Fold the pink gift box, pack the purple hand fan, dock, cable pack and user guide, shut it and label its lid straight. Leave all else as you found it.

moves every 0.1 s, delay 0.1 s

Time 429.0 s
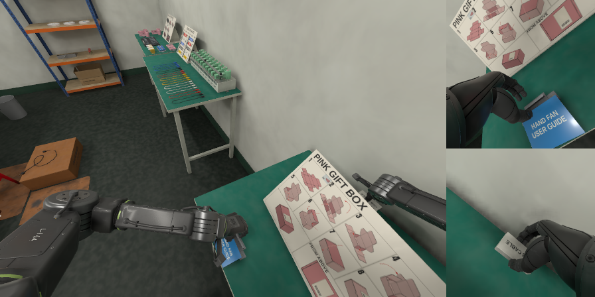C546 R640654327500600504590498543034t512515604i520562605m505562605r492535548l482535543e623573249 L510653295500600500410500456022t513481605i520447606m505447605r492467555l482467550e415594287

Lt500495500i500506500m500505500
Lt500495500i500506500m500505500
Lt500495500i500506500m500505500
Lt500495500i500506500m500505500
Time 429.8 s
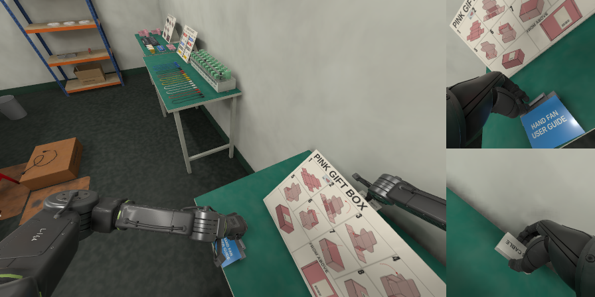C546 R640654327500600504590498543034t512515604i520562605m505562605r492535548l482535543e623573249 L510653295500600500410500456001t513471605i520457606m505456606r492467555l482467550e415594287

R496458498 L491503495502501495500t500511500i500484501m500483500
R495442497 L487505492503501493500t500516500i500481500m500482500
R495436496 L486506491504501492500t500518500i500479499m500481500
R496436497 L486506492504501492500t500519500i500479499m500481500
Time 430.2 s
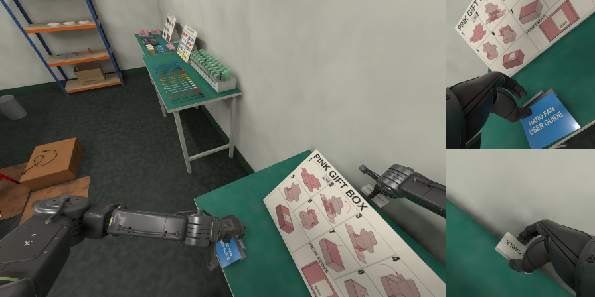C546 R639637327501600504590498543034t512515604i520562605m505562605r492535548l482535543e626565244 L507655294507600503410507457036t513485605i520437607m505435606r492467555l482467550e410596283

R496436498t503520495r500501499 L486506492503502492500t500519500i500480499m500481500
R495436498500499500500 L486506493503502492500t500518499i500485500m500483500
R493436497500497500500 L487506492503501493500
R489437494499492500500 L490504494503501495500i500495499
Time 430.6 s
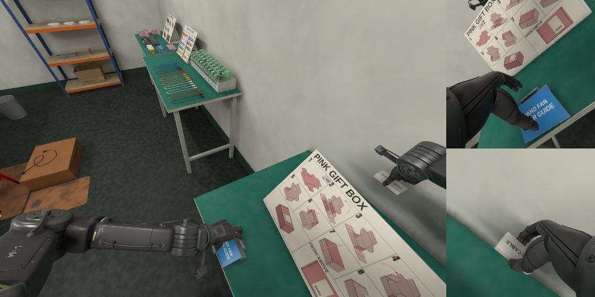C546 R637615326501600504590497544034t513515604i520562605m505562605r492535547l482535543e627558239 L503657292516598507410518459080t513507604i520415606m505414606r492467555l482467550e403597275

R484438491499486500500
R478441488499479500500
R472445486499473500500 Li500497499
R465450484499467500500
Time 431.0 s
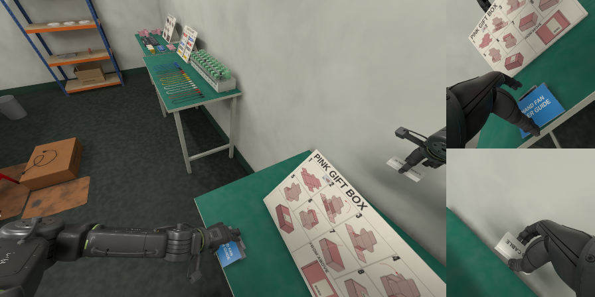C546 R631594323500600503578498562034t514515604i520562605m505562605r492535547l482535543e628550232 L502658291518598508410520460081t513509604i520416606m505413606r492467555l482467550e401598274

R459456484499463500500t500520495r500501500
R453466485499461500500e499490478
R448476488499460500500
R443487492499460500500
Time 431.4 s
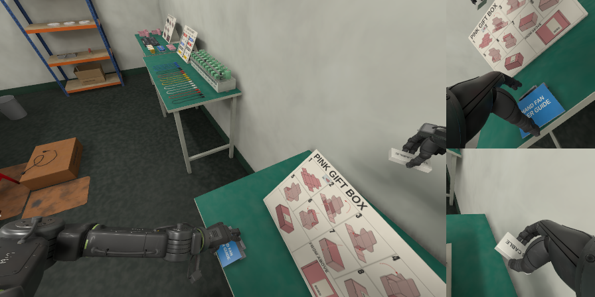C546 R615581318500600502542498591034t513515604i520562605m505562605r492536547l482535543e628545224 L502657291518598508410520460081t513509604i520415606m505413606r492467555l482467550e401597274

R439495495499460500500 L499501499
R437502497499461500500 L499508499
R436506497499462500500 L499516499
R436509498499463500500 L499521499
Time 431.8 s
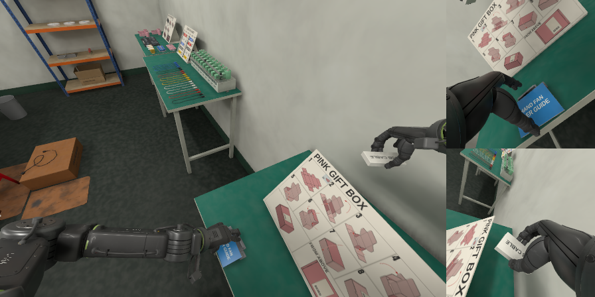C546 R594581317501600501496499600034t512515604i520562605m505562605r492536547l482535543e628547227 L502660291518598508410520460081t513509604i520415606m505413606r492467555l482467550e402599273

R438510498499464500500 L499520499
R455507499500474501500 L498513499
R475503499500486501500 L498506499
hold
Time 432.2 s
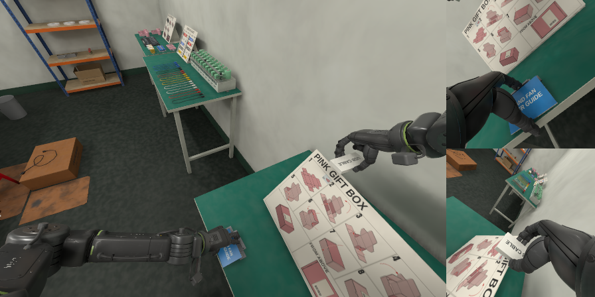C546 R578584317501600500464500593034t512515604i520562605m505562605r492536547l482535543e628551234 L502666291518598508410520460081t513509604i520415606m505413606r492467555l482467550e403601271

hold
hold
hold
hold
R499500499
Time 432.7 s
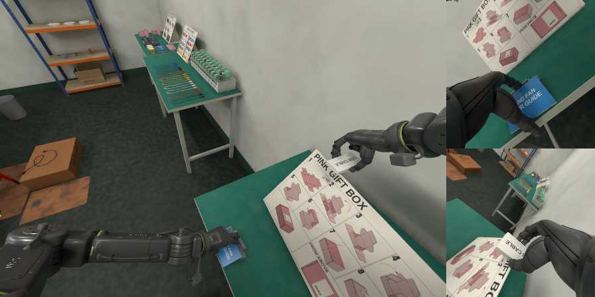C546 R577584317500600500463500593034t512515604i520562605m505562605r492536547l482535543e628551235 L502666291518598508410520460081t513509604i520415606m505413606r492467555l482467550e403601271

R499501499
Rt502520496m499490497
hold
R499499499
hold
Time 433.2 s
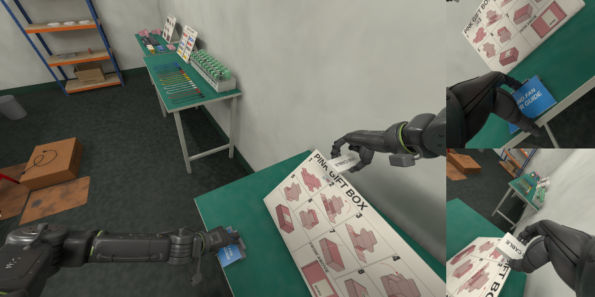C546 R577585317500600500463500593034t512515604i520562605m505562605r492536547l482535543e628551235 L502666291518598508410520460081t513509604i520415606m505413606r492467555l482467550e403601271

hold
L499502499
L498504498
L498504498
L498504498
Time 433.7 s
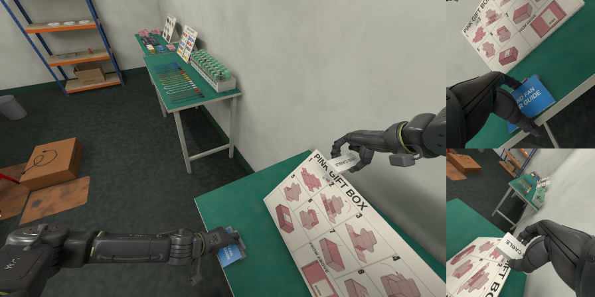C546 R577585317500600500463500593034t513515605i520562605m505562605r492536547l482535543e628551235 L501667291518598508410520460081t513509604i520415606m505413606r492467555l482467550e403602271

hold
L499501499
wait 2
Lt500493501i500503500m500504500
Li500503500
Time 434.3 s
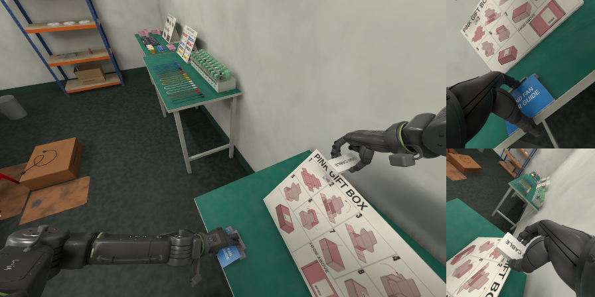C546 R577585317500600500463500593034t513515605i520562605m505562605r492536547l482535543e628551235 L501667291518598508410520460081t513509604i520415606m505413606r492467555l482467550e403602270

Li500502499
Lt499500500i500497499m500504500
Lt500502500i500494499m500504500
hold
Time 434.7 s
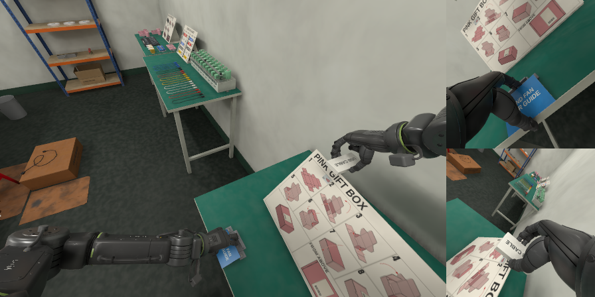C546 R577585317500600500463500593034t513515605i520562605m505562605r492536547l482535543e628551235 L501667291518598508410520460073t513503605i520417606m505418606r492467555l482467550e403602271

Lm500504500
Lm500504500
Lm500504500
Lm500504500
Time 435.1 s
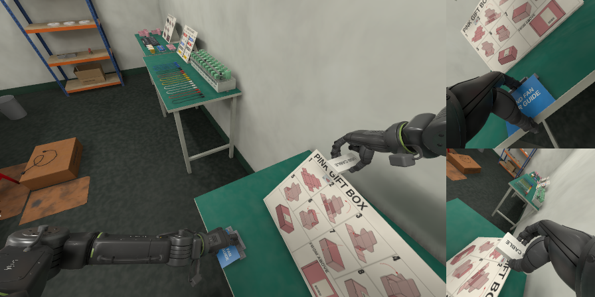C546 R577585317500600500463500593034t513515605i520562605m505562605r492536547l482535543e628551235 L501667291518598508410520460074t513505605i520414606m505422606r492467555l482467550e403602270

Lm500505500
hold
Lm500500499
Lt500492501i500502500m500503499r500500499
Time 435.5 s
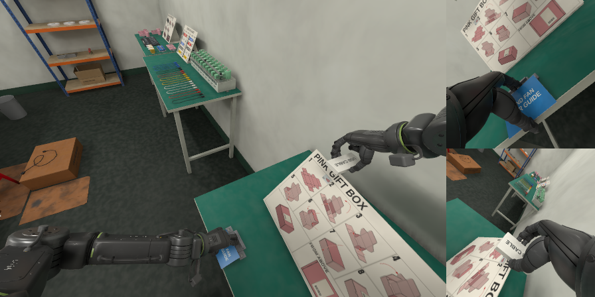C546 R577585317500600500463500593034t513515605i520562605m505562605r492536547l482535543e628551235 L501667291518598508410520460073t513505605i520414606m505426606r492467555l482467550e403602270

Lt500484502i500506501m500506499r500500498l500500498
Lt500480502i500507502m500509499r500500497l501500498
Lm500509499
Lt501483501i500506501m500509499r500500498l501499498
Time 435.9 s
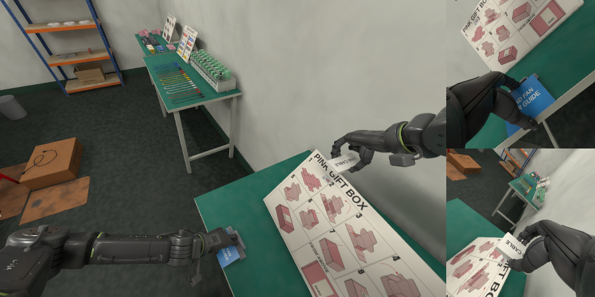C546 R577585317500600500463500593034t513515605i520562605m505562605r492536547l482535543e628551235 L501667291518598508410520460066t513500606i520418607m505426605r492467553l482467548e403602271

Lm500510499r500500498
Lt501485501r500500498l500500498
Lr500500498l500500498
hold
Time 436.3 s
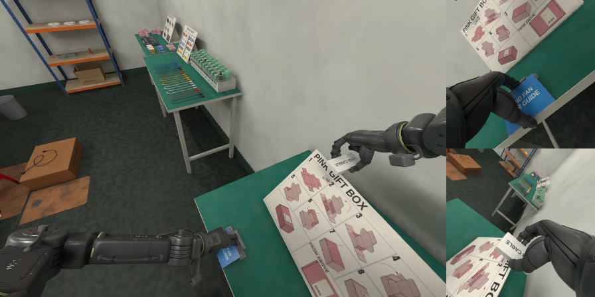C546 R577585317500600500463500593034t513515605i520562605m505562605r492536547l482535543e628551235 L501667291518598508410520460064t513499606i520419607m505427605r492467550l482467545e403602271

L499499499r500500498l500500498
L499497499
L498494499
L498491499i499504501r500499499l500499499
L498489499
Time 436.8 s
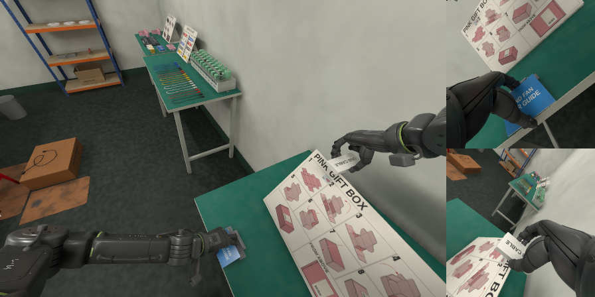C546 R577585317500600500463500593034t513515605i520562605m505562605r492536547l482535543e628551235 L501666290518598508410520460063t513499606i520419606m505429605r492467549l482467544e402601271

L499487499t501485500i499506501
L500484499i499509501m500505499r500499499l500499499e497491506
L500482499e497490507
L500485499
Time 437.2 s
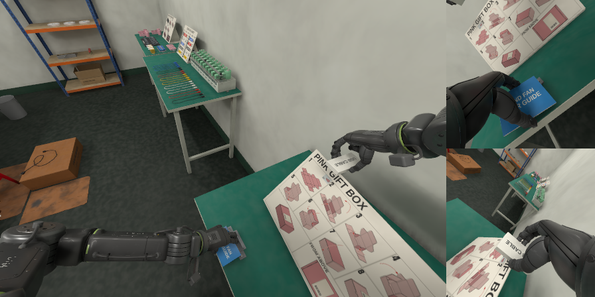C546 R577585317500600500463500593034t513515605i520562605m505562605r492536547l482535543e628551235 L501661290518598509410520460060t513498606i519420606m505431605r492465548l482465543e401599272

L499491499
Lt501485500i500505501r499499499
hold
hold
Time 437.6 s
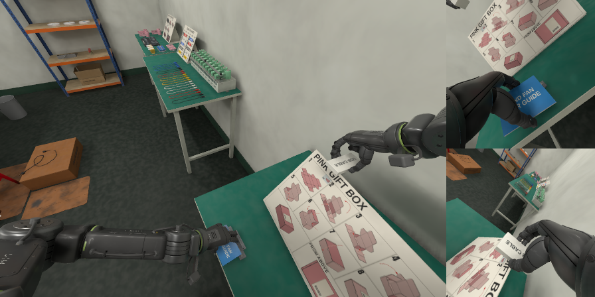C546 R577585317500600500463500593034t513515605i520562605m505562605r492536547l482535543e628551235 L501659290518598508410520460060t513497605i520419606m505431605r491465547l482465543e401597273

L489481505500499500500t500485500i499507501r500499500
L479464512499498501500
L468453518499496502500
L462455521498495503500
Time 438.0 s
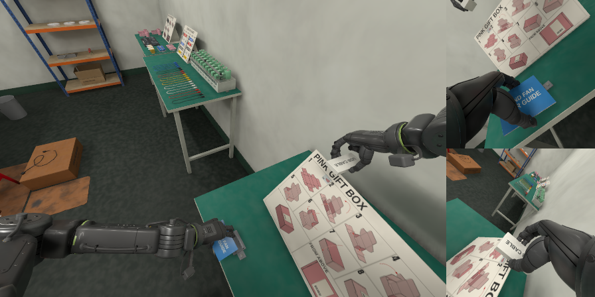C546 R577585317500600500463500593034t513515605i520562605m505562605r492536547l482535543e628551235 L495649294517598508411519458060t513497605i519419606m505430605r492464547l482465543e395590274

L459457522498494504500
L458459524497493505500
L457460524497493505500
L456460525497493505500
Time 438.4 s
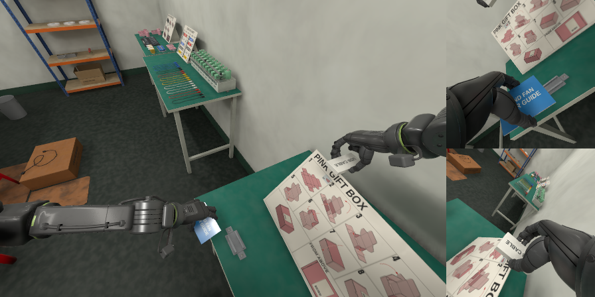C546 R577585317500600500463500593034t513515605i520562605m505562605r492536547l482535543e628551235 L480634303511599507414513451060t513497605i519419606m505430605r492464547l482465543e385573272

L456460525497493504500e479457483
L456461525497493504500e482462481
L456461525497493504500e485467480
L455461525497493504500
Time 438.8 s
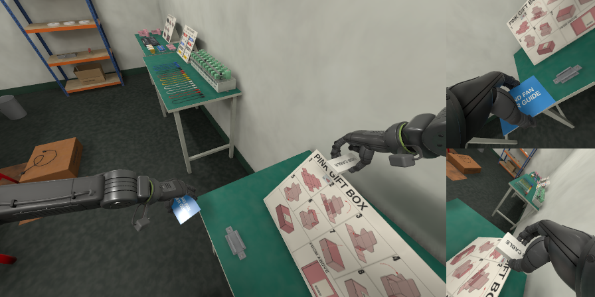C546 R577585317500600500463500593034t513515605i520562605m505562605r492536547l482535543e629551235 L465621312506600504418507443060t513497605i519419606m505430605r492464547l482465543e378560265

Rt501520495i500490498 L456460526496493504500
L459461524497493504500
L472472516498495503500
hold
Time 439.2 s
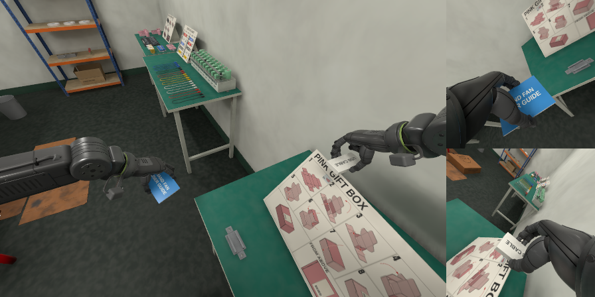C546 R577584317500600500463500593034t512515604i521562605m505562605r492536547l482535543e629551235 L451608320501600501423501437060t513497605i519419606m505430605r492464547l482465543e375553259

L496495501
hold
hold
hold
